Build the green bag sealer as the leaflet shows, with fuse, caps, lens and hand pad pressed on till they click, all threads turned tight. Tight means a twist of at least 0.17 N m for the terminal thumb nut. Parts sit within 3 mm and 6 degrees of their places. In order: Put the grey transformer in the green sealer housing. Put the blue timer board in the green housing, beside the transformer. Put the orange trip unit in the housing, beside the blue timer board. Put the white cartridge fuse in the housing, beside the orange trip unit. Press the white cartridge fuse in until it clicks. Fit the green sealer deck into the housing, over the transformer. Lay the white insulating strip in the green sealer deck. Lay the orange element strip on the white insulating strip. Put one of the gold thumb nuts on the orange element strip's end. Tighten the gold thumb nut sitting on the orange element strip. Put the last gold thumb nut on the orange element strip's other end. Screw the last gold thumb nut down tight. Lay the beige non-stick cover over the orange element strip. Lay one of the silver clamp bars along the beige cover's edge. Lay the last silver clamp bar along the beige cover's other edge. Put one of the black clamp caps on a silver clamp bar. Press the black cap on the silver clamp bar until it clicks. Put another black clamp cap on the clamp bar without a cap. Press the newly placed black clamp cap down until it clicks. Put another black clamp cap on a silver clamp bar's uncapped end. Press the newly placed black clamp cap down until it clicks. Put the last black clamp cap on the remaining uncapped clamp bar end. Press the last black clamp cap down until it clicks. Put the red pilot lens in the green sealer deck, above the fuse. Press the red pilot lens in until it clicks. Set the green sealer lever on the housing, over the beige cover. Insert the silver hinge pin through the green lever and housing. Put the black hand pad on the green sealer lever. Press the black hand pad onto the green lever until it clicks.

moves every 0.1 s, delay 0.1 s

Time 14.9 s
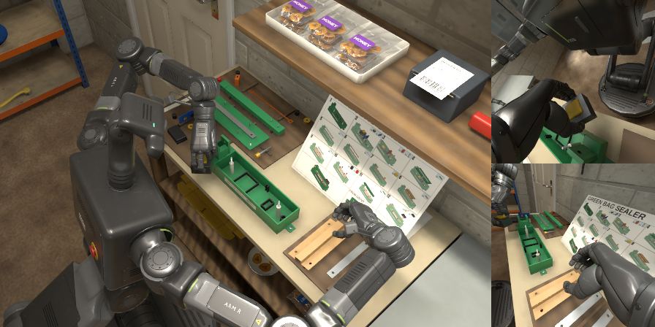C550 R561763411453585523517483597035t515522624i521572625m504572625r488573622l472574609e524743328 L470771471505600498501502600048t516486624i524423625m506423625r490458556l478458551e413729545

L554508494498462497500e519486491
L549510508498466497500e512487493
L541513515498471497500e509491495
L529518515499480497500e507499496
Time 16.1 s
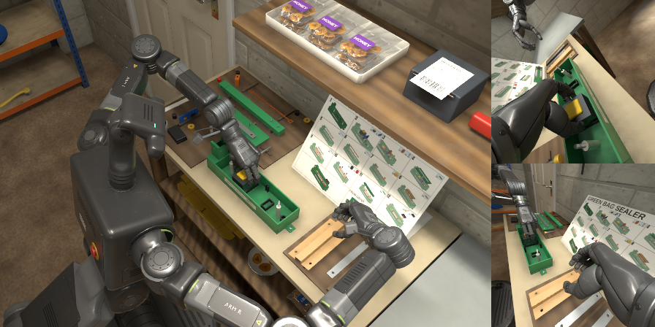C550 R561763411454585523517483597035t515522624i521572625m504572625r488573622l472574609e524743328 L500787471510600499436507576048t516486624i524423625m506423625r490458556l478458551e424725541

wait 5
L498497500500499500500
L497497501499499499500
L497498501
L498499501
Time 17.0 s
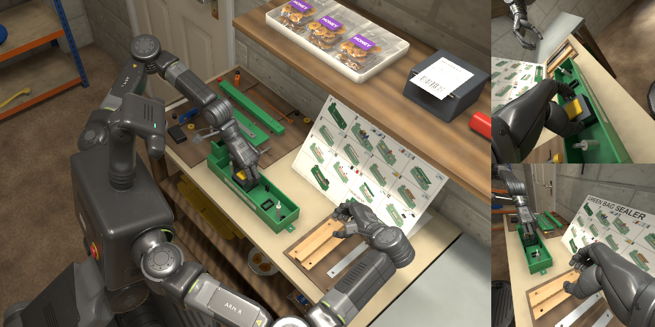C550 R561763411453585523517483597035t515522624i521572625m504572625r488573622l472574609e524743328 L500787471510599499435508576048t516486624i524423625m506423625r490458556l478458551e423725541

L498500500
L497499500
L496498500500500501500
L499499500500499504500
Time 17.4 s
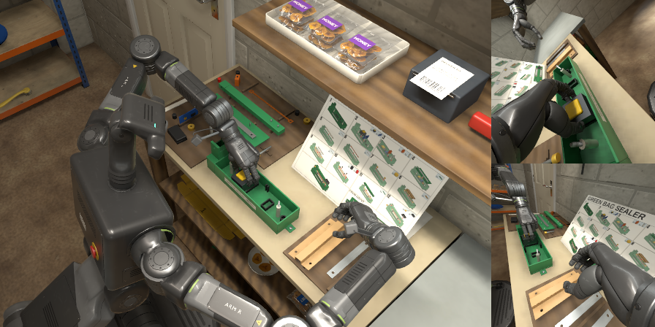C550 R561763411453585523517483597035t515522624i521572625m504572625r488573622l472574609e524743328 L499788471510599498435508576048t515486624i524423625m506423625r490458556l478458551e423726542

L501501500500500506500
L502502500501500507500
L502502500501500505500
L501502500
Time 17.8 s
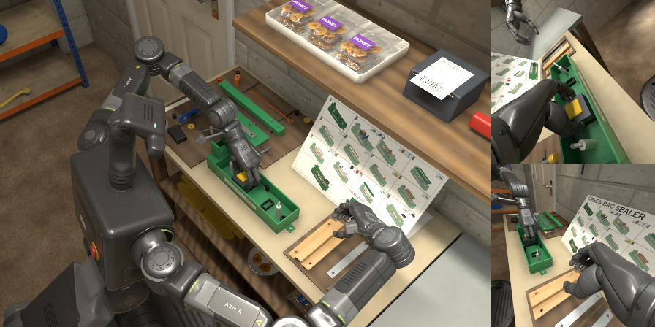C550 R561763411453585523517483597035t515522624i521572625m504572625r488573622l472574609e524743328 L500790471502600499434502575048t515486624i524423625m506423625r490458556l478458551e426726541

L499501500
hold
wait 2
L499499500500501499500
hold
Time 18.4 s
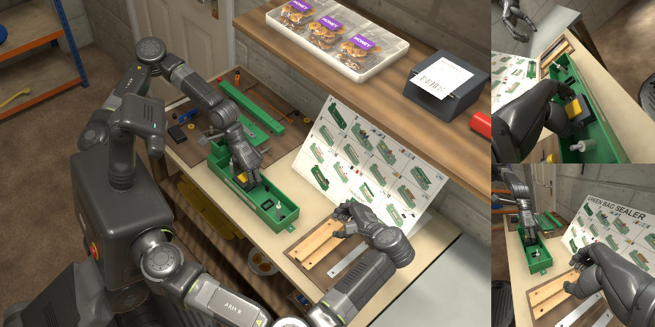C550 R561763411454585523517483597035t515522624i521572625m504572625r488573622l472574609e524743328 L500791471501600500434501575048t515486624i524423625m506423625r490458556l478458551e427726540

L499499500500501499500
hold
L498499500500500499500
hold
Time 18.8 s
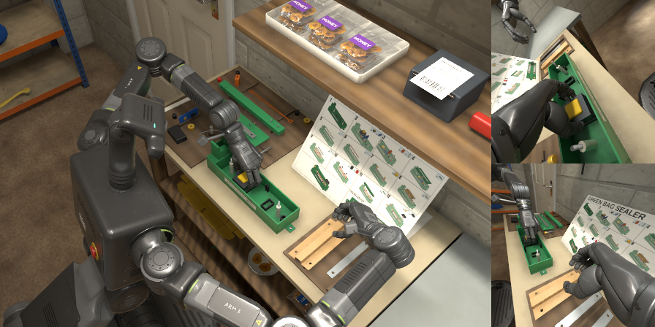C550 R561763411454585523517483597035t515522624i521572625m504572625r488573622l472574609e524743328 L500791471502600500435502576048t515486624i524423625m506423625r490458556l478458551e427727540

hold
hold
L499497500500500500500
hold
hold
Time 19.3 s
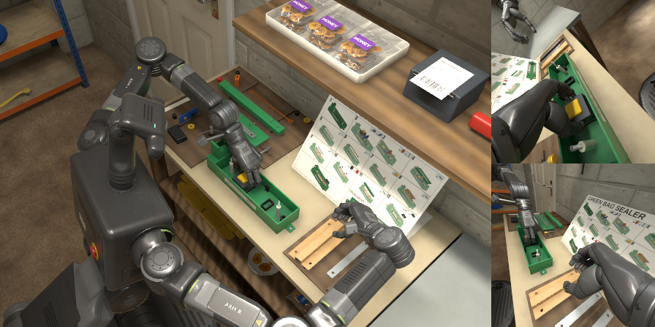C550 R561763411453585523517483597035t515522624i521572625m504572625r488573622l472574609e524743328 L500791471502600500435501576048t515486624i524423625m506423625r490458556l478458551e427726540

hold
L498497500500500500500
hold
L499497500
hold
L498497500
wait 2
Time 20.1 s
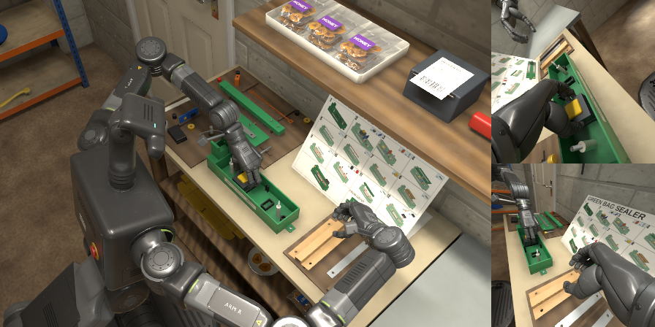C550 R561763411454585523517483597035t515522624i521572625m504572625r488573622l472574609e524743328 L500791471502600501435501576048t515486624i524423625m506423625r490458556l478458551e427726540

hold
L499499500t502475495i498514498m500514496r500499500
Lt501489499i499506500m500506499
Lt500501500i500499500m500499500r500501500
Lt500501500r500501500
Lt500501500i500498500m500498500
Lt500501500i500498500m500498500
Lt500504500i500496500m500496500
Lt500505500i500495500m500495500r500502503l500501501
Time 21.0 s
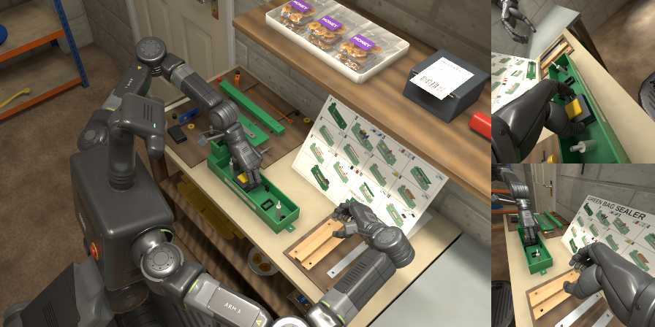C550 R561763411454585523517483597035t515522624i521572625m504572625r488573622l472574609e524743328 L500791471502600500435501576054t515489625i524420626m506420626r490458556l478458551e427726540

Lt500503500r500501506l501502505
Lr500501505l500501504
Lt500499500l500501503
L499494501500500499500r500500502l501502503
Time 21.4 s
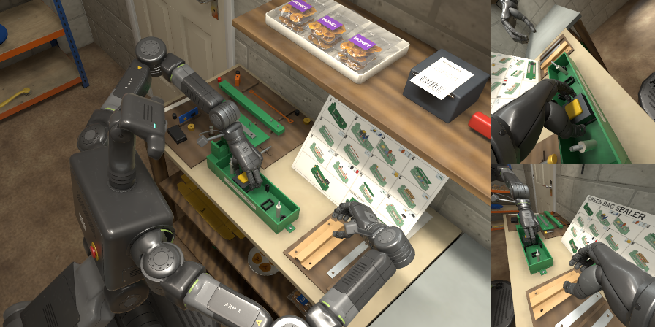C550 R561763411454585523517483597035t515522624i521572625m504572625r488573622l472574609e524743328 L500791471502600500435501576062t515492625i524415626m506415626r490460561l478460555e427726540

L499488501r500500502
L499484501r500500502l501501502
L499484500r500500502l500500501
L499488500r500500502l500499501
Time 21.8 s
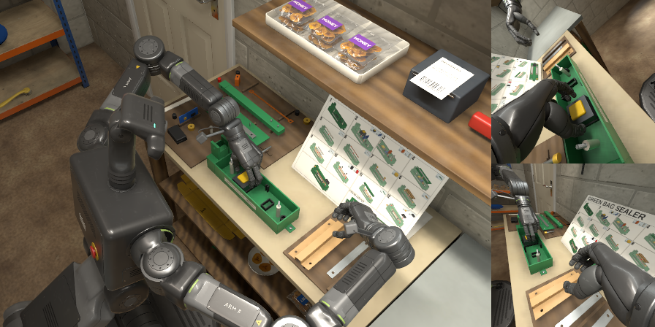C550 R561763411454585523517483597035t515522624i521572625m504572625r488573622l472574609e524743328 L500787471503600500435501576061t515492625i524415626m506415626r490460564l479462558e426725540

L499494500499500500500r500500502
Ll500499501
hold
hold
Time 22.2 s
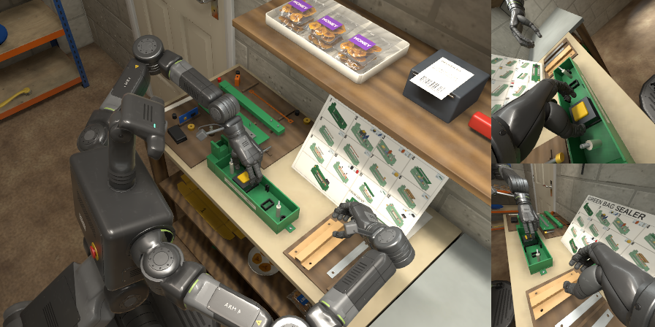C550 R561763411454585523517483597035t515522624i521572625m504572625r488573622l472574609e524743328 L500785471503600500435502576061t515492625i524415626m506415626r490460566l478461559e426725540

L496490503t500496500i500504500m500505500
L494479506t500490500i500509500m500510500
Re501499501 L490463512t500488500i500511500m500512500e483488502
L486453519t500489500i500512500m500513500e476486503
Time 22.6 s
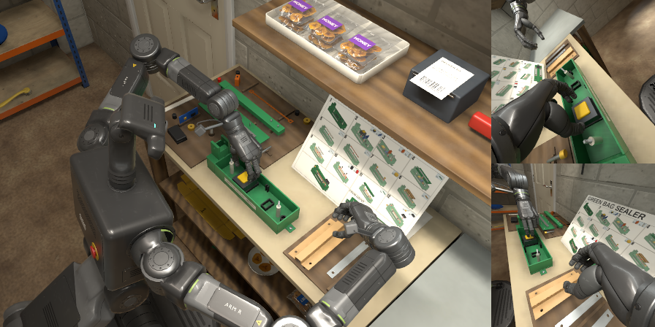C550 R561763411453585523517483597035t515522624i521572625m504572625r488573622l472574609e524743328 L499779472503600500435502576049t515486625i524421626m506422626r490460566l478461559e424724541

L478453531t500490500i500513500m500512500e465493507
L471463541500501501500t500490500i500507500m500506500e458502510
L464478550t500498500e451511511
L461489554t500494498i499506498m500505498r500500499
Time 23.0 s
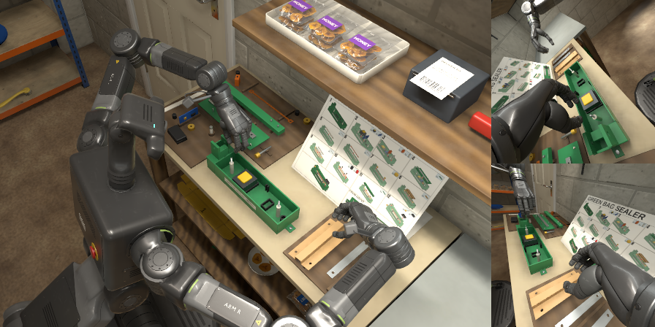C550 R561763411454585523517483597035t515522624i521572625m504572625r488573622l472574609e524743328 L490763485503600500436502576024t515473625i524434626m506434626r490460566l478461559e410721544

L460497556501500501500t500498500i500503500m500502500r500500501
L460501556t500494499i500503499m500503499r500499500
L460505557500500502500t501486496i499506498m500506498r500499498l501500498
L460510556500500502500t500499500i500501500m500501500r501500500l501500501e458520496
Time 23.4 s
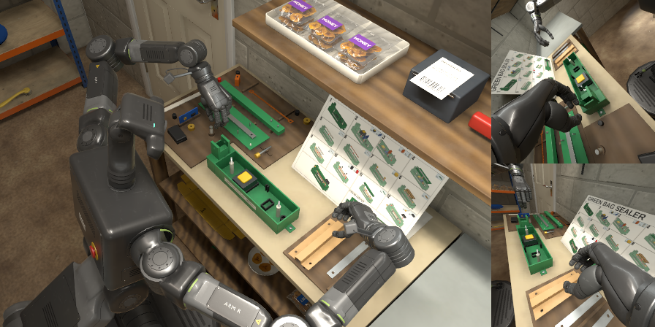C550 R561763411454585523517483597035t515522624i521572625m504572625r488573622l472574609e524743328 L474762508502600500436501576016t516469624i524438625m506437625r490459566l478461559e389729547

L461517555i500497501m500498501r500501501e461518494
L462521553t499507502
L465525550
L468526545
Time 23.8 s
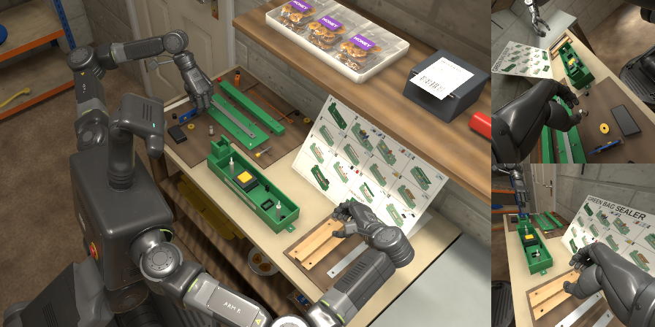C550 R561763411454585523517483597035t515522624i521572625m504572625r488573622l472574609e524743328 L459769530501600500436501576017t515469624i523437625m506437625r490460566l479461560e373738545

L475524534501500502500
L483521523
L491518511
L496515504
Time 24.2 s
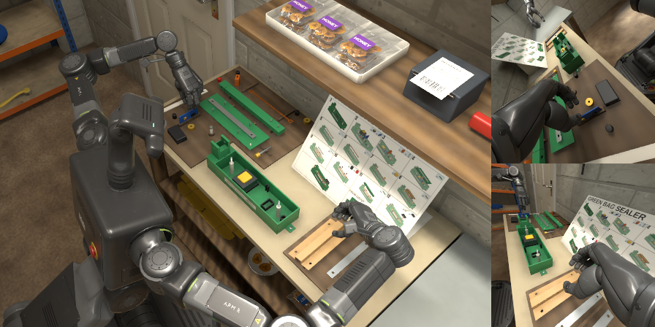C550 R561763411454586523517483597035t515522624i521572625m504572625r488573622l472574609e524743328 L450778543500600500436500576017t515469624i523436625m506437625r490460566l479461560e365743542

L499509500
L500503499
L500500499
hold
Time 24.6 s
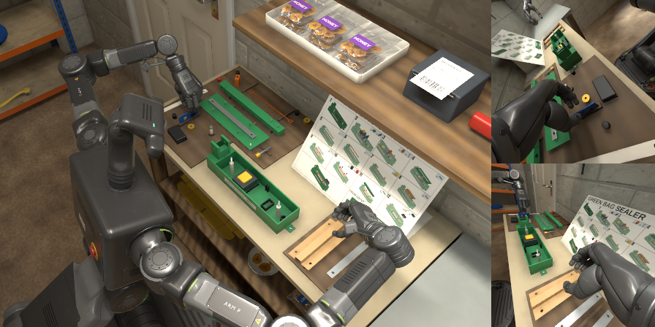C550 R561763411454586523517483597035t515522624i521572625m504572625r488573622l472574609e524743328 L450782543500600500436499576017t515469624i523436625m506437625r490460566l479461560e364743542

hold
hold
hold
L500499499
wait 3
L499507498
L500514497
L499517498500499499500
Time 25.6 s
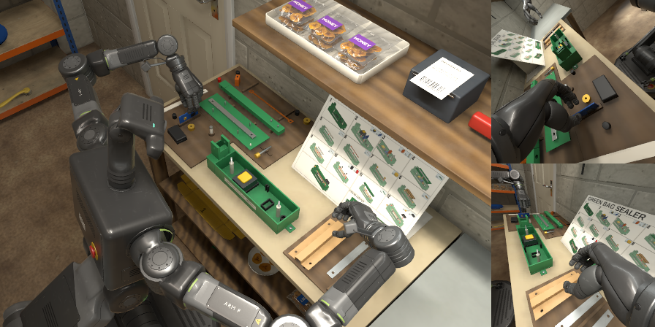C550 R561763411454586523517483597035t515522624i521572625m504572625r488573622l472574609e524743328 L450783543500600500436499576017t515469624i523436625m506437625r490460566l479461560e364744542

L499513499
L499508499
L500503499500500500500
hold
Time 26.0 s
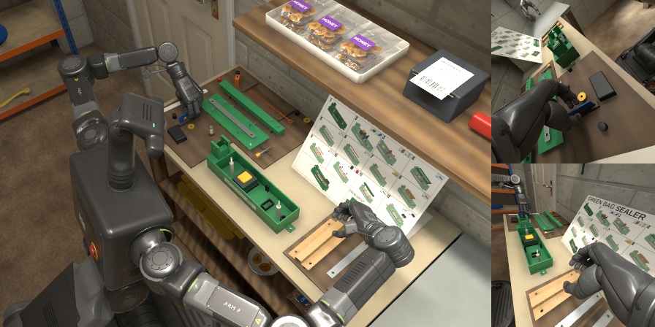C550 R561763411454586523517483597035t515522624i521572625m504572625r488573622l472574609e524743328 L450788542500600500435500576017t515469624i523436625m506437625r490460566l479461560e363745542

hold
Lt500499500i500502500m500503500
Lt500496500i500505500m500505500
Lm500505500
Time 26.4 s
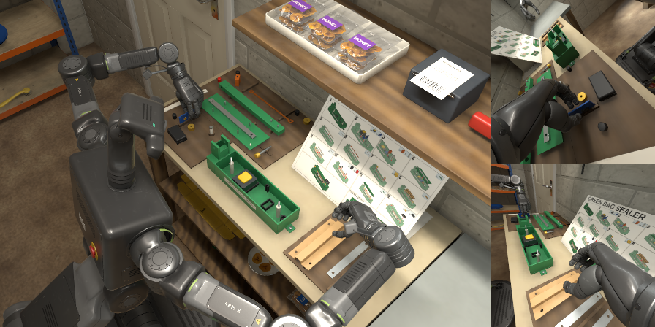C550 R561763411454586523517483597035t515522624i521572625m504572625r488573622l472574609e524743328 L450789542500600500435500576016t515469624i523437625m506438625r490460566l479461560e363745542

Li500505500m500505500
Lt500497500i500505500m500505500
Lt500497500i500505500m500505500
Li500505500m500505500
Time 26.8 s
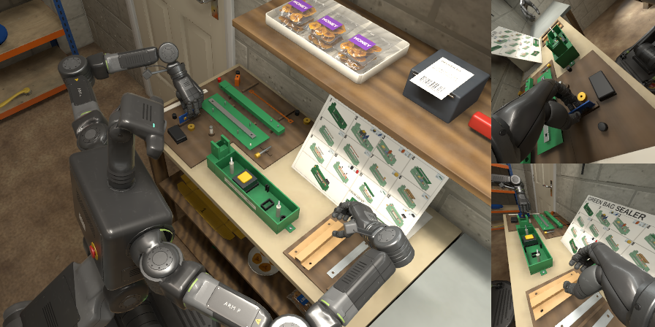C550 R561763411454586523517483597035t515522624i521572625m504572625r488573622l472574609e524743328 L450789542500600500435500576005t515465624i523444626m506445625r490460566l479461560e363745542

Li500505500m500501500
L499499500t500495498i500502499m500503498r500500499l500500499
Lt500493498i499502498r500500498l500500498
Lt500492498i499503498m499505498r500500497l500500497
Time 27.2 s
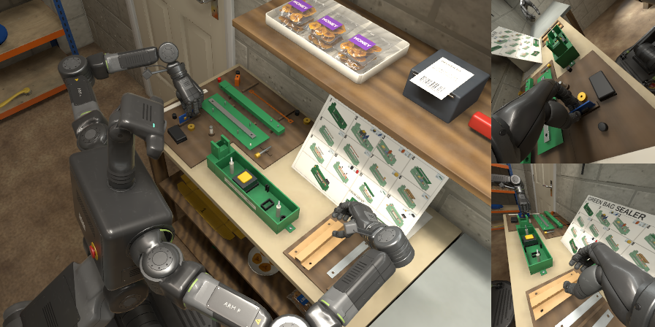C550 R561763411454586523517483597035t515522624i521572625m504572625r488573622l472574609e524743328 L450789542500600500435500576001t515463624i524448625m507447625r490460566l479461560e363745542

Lt500492498r500500497
Lt501492498i500504499m499506498r500500497l501500497
Lt501491497i499504499m500506497r500500497
Lt501489497m500507497r500500497l501499498
